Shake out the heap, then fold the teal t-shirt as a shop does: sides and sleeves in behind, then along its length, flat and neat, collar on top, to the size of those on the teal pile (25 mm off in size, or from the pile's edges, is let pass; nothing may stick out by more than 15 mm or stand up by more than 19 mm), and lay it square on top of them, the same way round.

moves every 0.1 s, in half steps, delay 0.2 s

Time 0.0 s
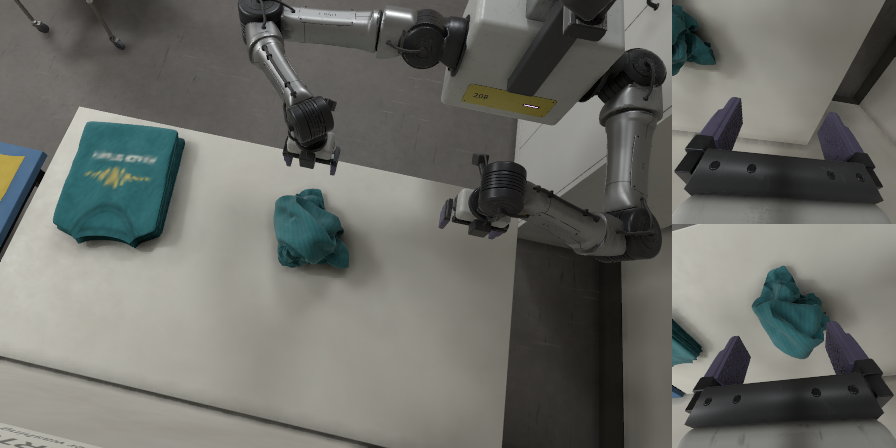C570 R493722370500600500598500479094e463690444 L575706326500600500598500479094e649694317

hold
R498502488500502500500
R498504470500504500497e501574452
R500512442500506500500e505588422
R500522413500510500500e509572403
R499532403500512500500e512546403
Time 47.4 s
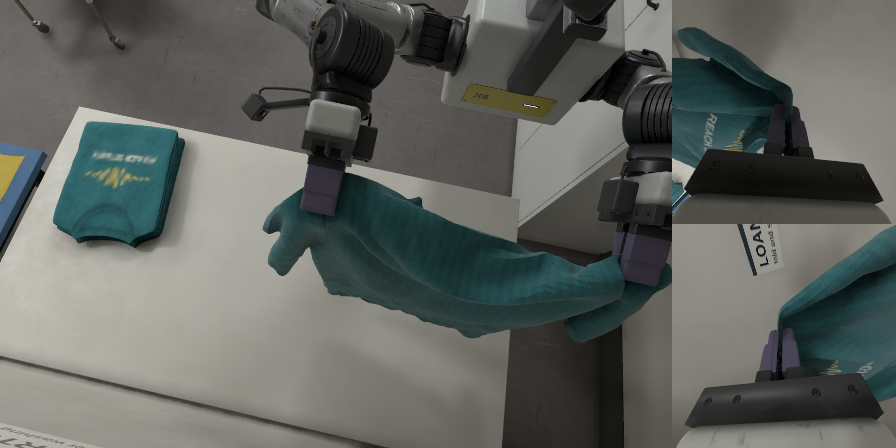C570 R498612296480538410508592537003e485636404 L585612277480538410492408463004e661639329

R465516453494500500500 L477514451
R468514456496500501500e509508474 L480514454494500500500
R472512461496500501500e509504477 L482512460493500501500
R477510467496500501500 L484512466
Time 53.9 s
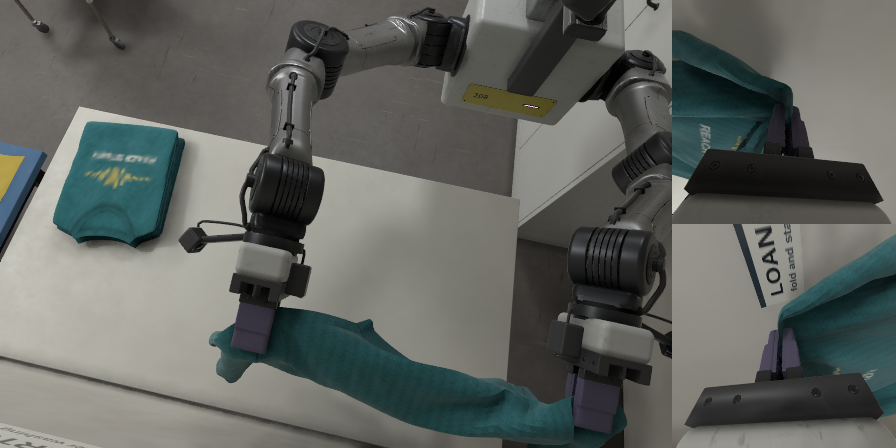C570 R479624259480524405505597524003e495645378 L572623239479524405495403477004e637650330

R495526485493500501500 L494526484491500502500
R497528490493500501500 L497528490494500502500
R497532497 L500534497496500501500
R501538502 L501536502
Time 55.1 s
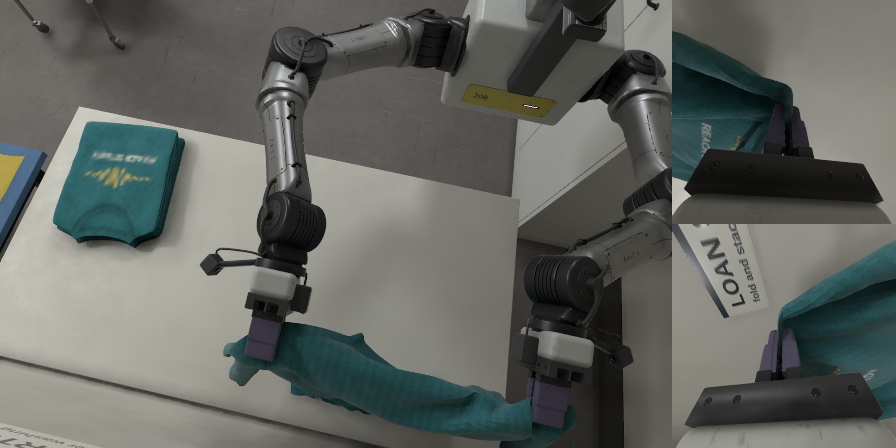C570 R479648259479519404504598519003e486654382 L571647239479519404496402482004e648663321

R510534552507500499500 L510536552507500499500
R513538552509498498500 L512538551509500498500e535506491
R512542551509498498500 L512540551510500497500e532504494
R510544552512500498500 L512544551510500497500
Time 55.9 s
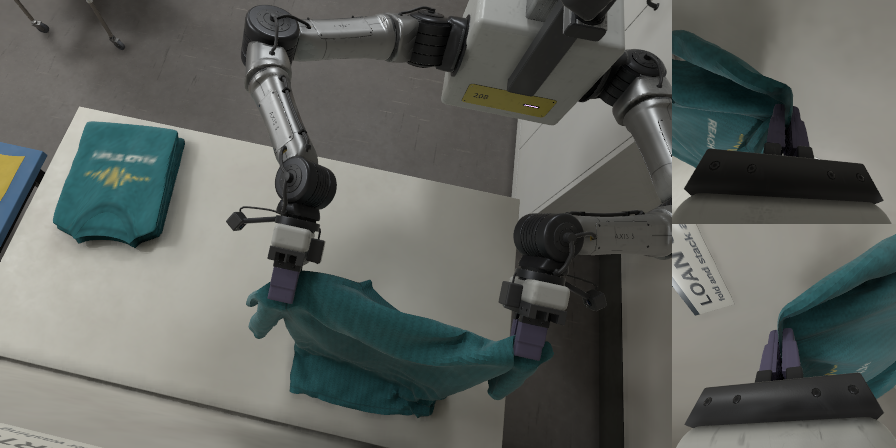C570 R484665281480531407507595531003e473660401 L576665260480531407494405470004e663668317

R511554556510500497500 L511554556510500497500
R512556558512500498500 L510556558512500498500
R512558558512500498500 L511558559512500498500
R514560559512500498500 L514560559513500497500e513520497
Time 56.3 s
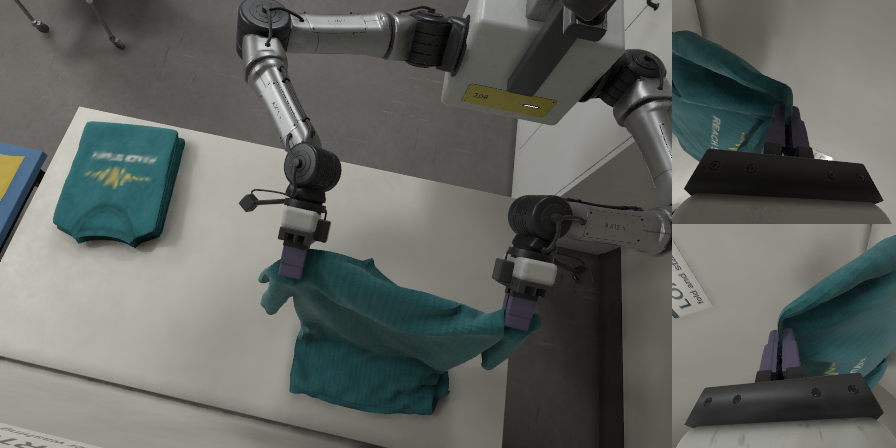C570 R486676293480539410508592538003e469664410 L579676272480538410492407463004e668672316

R512562561512498498500 L514562559513500497500e510522497
R514564562512498498500 L512564561512500498500e507528496
R512560561510500497500 L511564559510500497500e500528497
R513558555510500497500 L511558556510500497500e503526497
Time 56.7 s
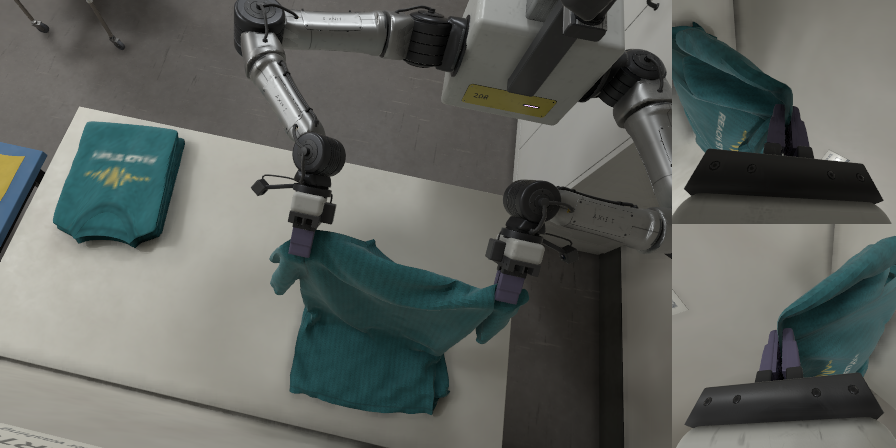C570 R489687304481545413509589544003e466671419 L581687283480545413491411456004e671677315

R509548545509500498500 L511548546509500498500e499524498
R509538535507500499500 L507538536506498498500e500520497
R505526525 L504526523504498499500e499512498
R502516514 L502516514
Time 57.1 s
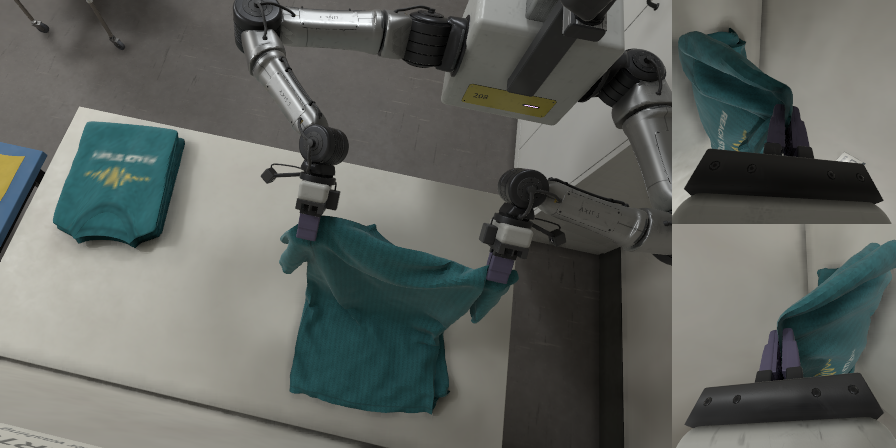C570 R492700317482552416511586551003e464677428 L584700296481551416489414450004e671683314

R501508507502500499500 L501508507
hold
hold
hold
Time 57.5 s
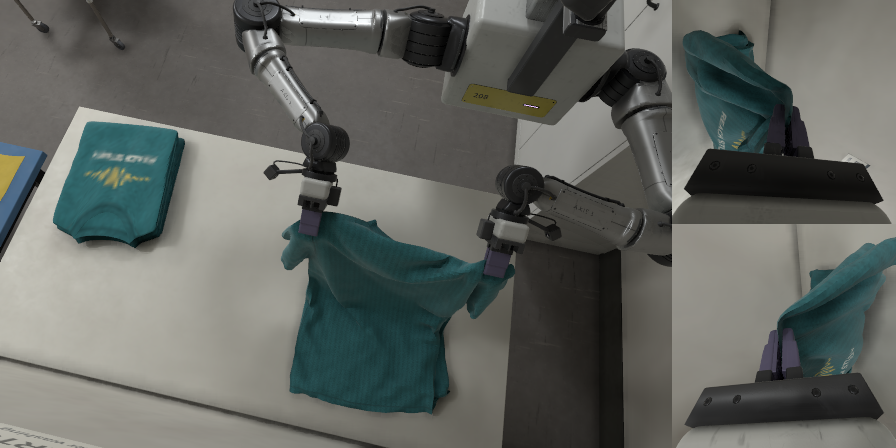C570 R492703320482553417511585552003e463679431 L584703299482552417489415449004e671685314

hold
hold
hold
hold
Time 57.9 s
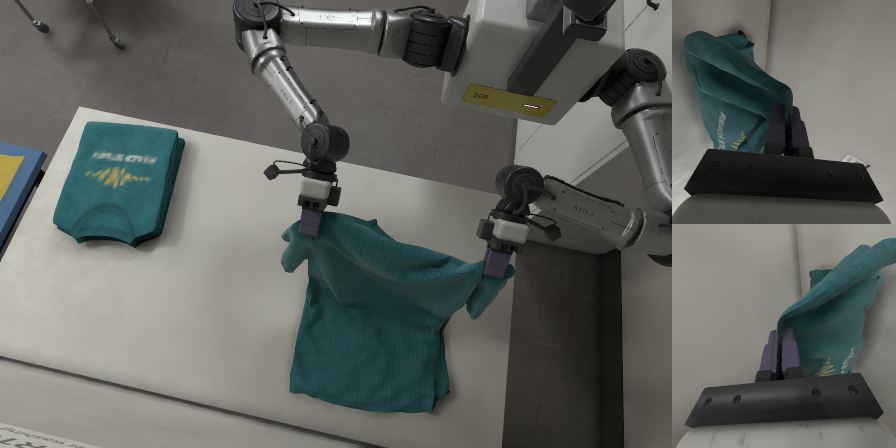C570 R492703320482553417511585552003e463679431 L584703299482552417489415449004e671685314

hold
hold
hold
hold
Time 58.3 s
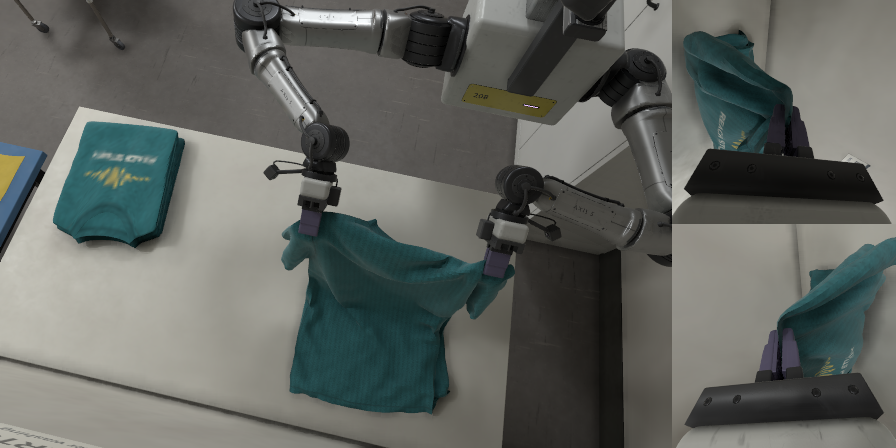C570 R492703320482553417511585552003e463679431 L584703299482552417489415449004e671685314

hold
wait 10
B498500500
B488500500
B472500500
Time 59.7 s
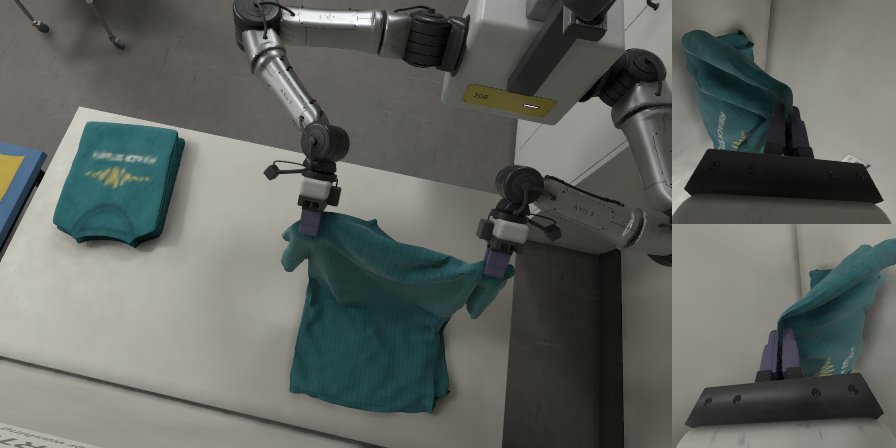C570 R492703320482553417511585552003e463679431 L584703299482552417489415449004e671685314

B457500500
B451500500
B454500500
B466500500
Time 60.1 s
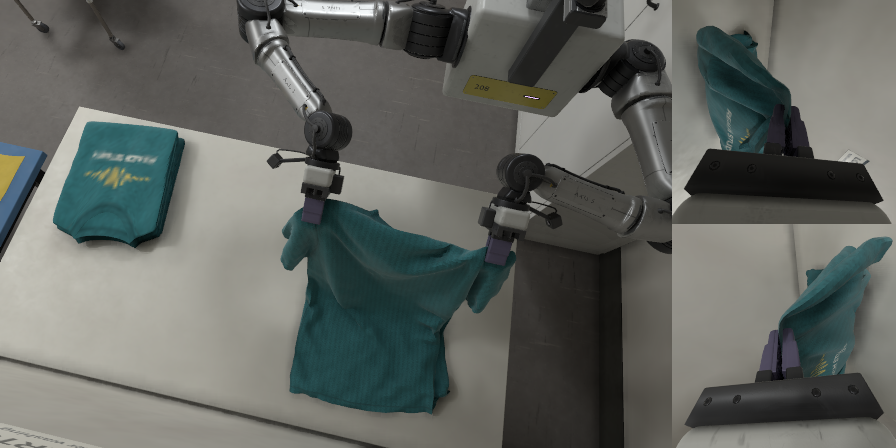C570 R494702326482553417511585552003e466679441 L586703305482552417489415449004e673685324

L499496493 B483500500
hold
hold
hold
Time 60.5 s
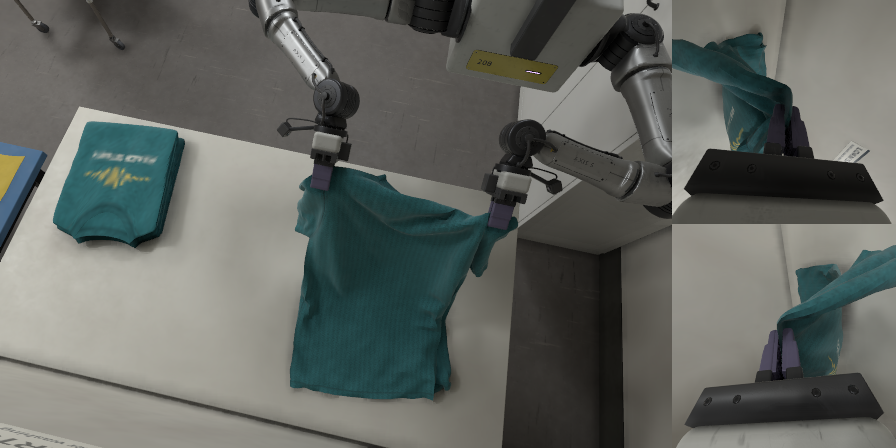C570 R498703345482553417511585552003e469679456 L590703324482553417489415449004e676685339

hold
hold
hold
hold
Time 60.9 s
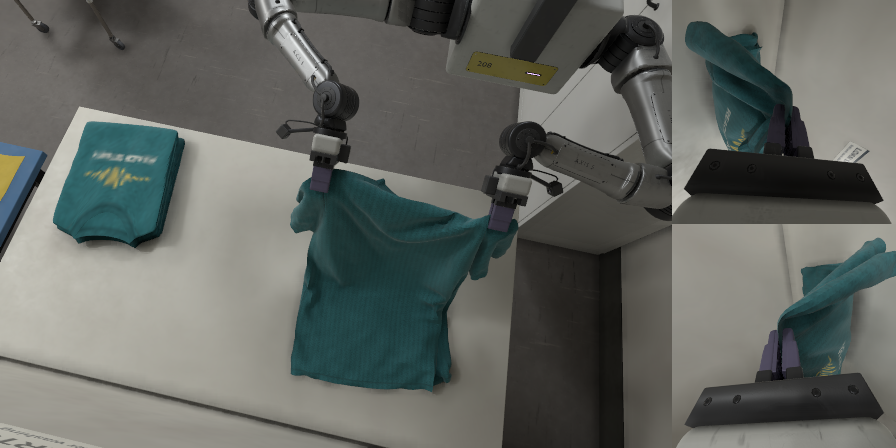C570 R498703344482553417511585552003e469679455 L590703323482552417489415449004e676685338

hold
R501502502
R500508506 L502508506
R499518511503500500500 L506518510502500499500
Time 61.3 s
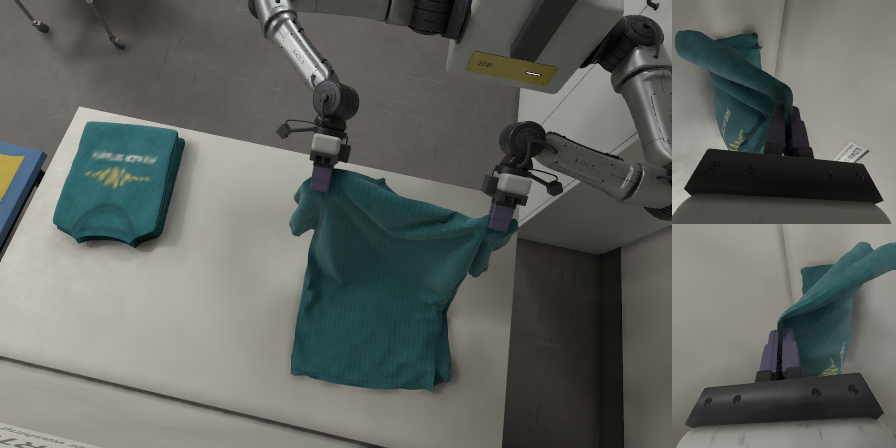C570 R498703344482553417511585552003e469679455 L590703323482552417489415449004e676685339

R500536521504500499500 L511536519504500499500
R499550530506500498500 L515548527507500499500
R497560537509500498500 L519560534509500498500
R498564541509500498500 L520566538510500497500
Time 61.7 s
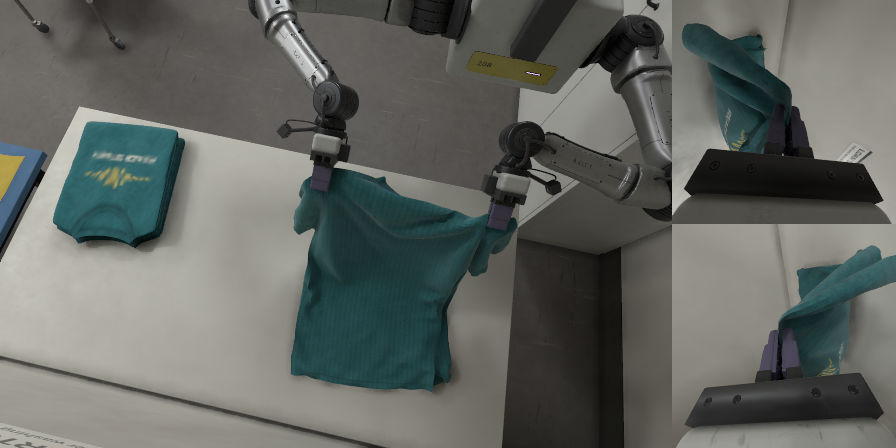C570 R498707346482554418511584553003e468681457 L591707326482554417489416448004e677687339

R502568543509500498500 L517566541510500497500
R505570543509500498500 L514566541510500497500
R508568543512500498500 L512568542513500497500e500538503
R509566545516500497500 L511568543514500498500e497540505
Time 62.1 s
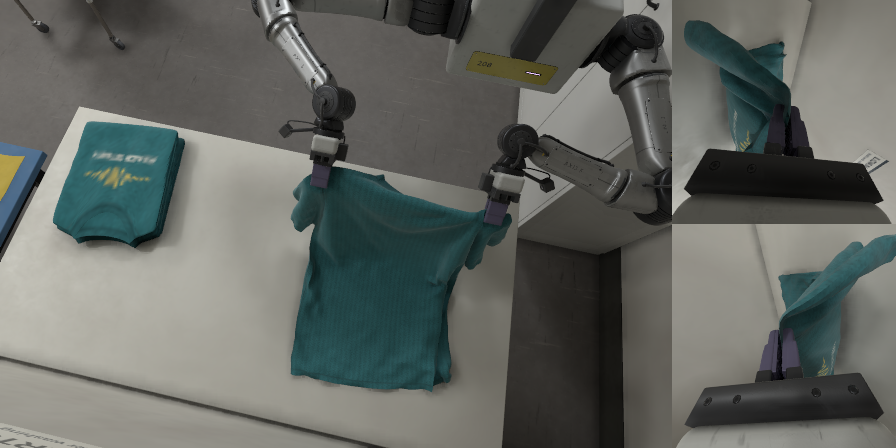C570 R498721355483559421513581558003e468687464 L595720333483559421488419442004e678696339

R509566545517500496500 L509568545515500495500e494540505
R509566545516500497500 L509566548515500495500
R508568546516500497500 L511566546517500496500
R511566546516500497500 L511566546517500496500
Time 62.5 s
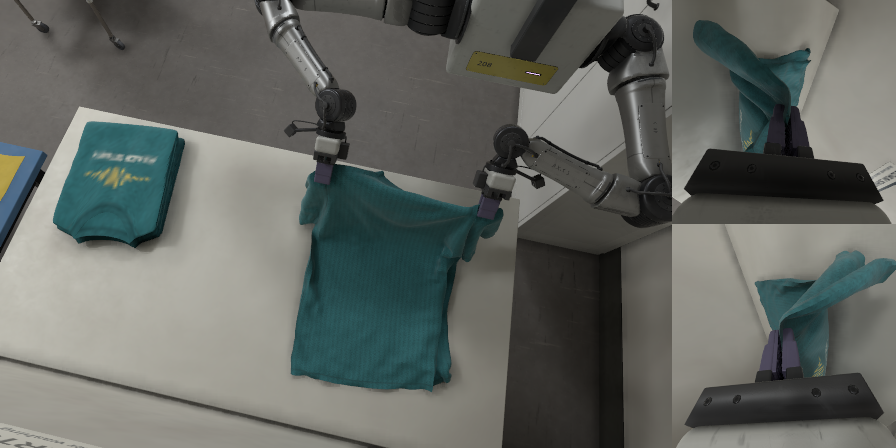C570 R499735364484567428514574566003e469690469 L597735343484567427486425435004e677704340

R512566548517500496500 L512566548516500497500
R509562548515500495500 L511564546516500497500
R508552540513500497500 L508554540513500497500
R507542533512500498500 L507542533510500497500
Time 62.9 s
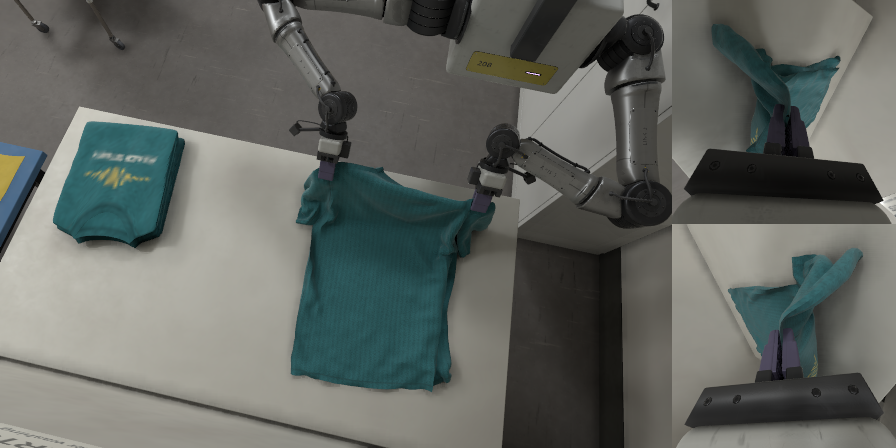C570 R502749374486575436516566574003e469693472 L599749353486575436484434427004e677715342

R505528522507500499500 L505528522507500499500
R503518513504500499500 L502518512504500499500
L501508504
hold
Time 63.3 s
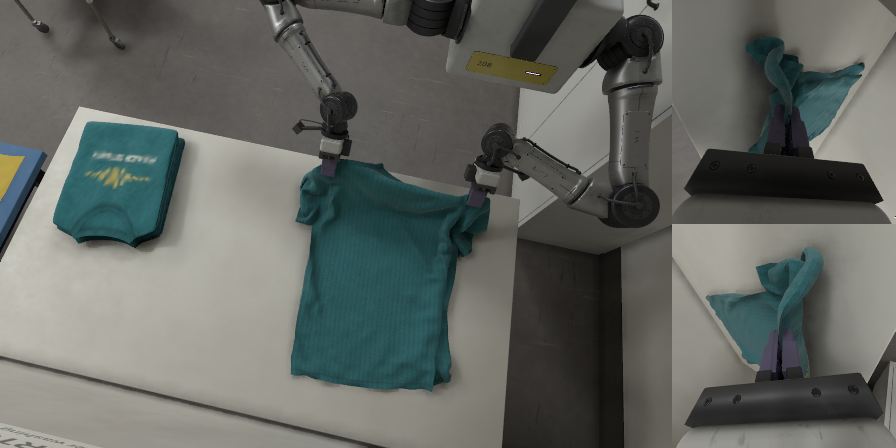C570 R503758381487580441517560578003e470694474 L601758360487580441483440422004e676722344

hold
hold
R500500500
hold
hold
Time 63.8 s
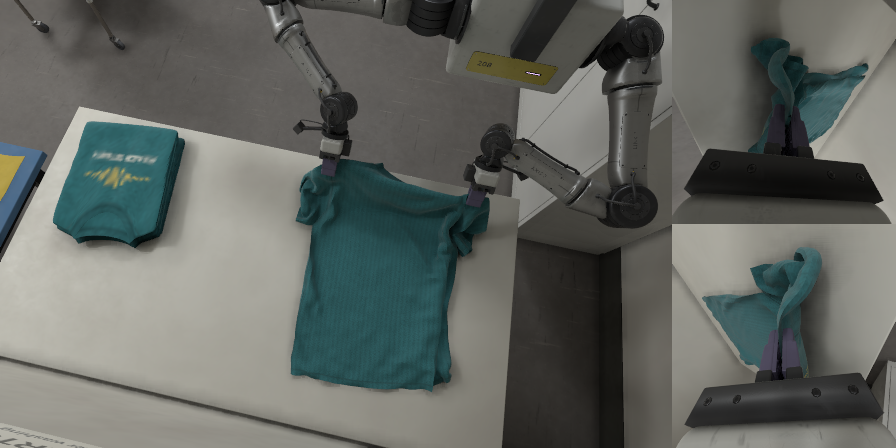C570 R503760382487581442517559579003e470694474 L601759361487581442483441421004e676722345

hold
R500510503499500498500 L501510504
R501520507496500501500 L502520509496500501500
R503536513493500501500 L503536513491500502500
R504548517490500501500 L504550517491500502500
R503556519488498502500 L504556517488500502500
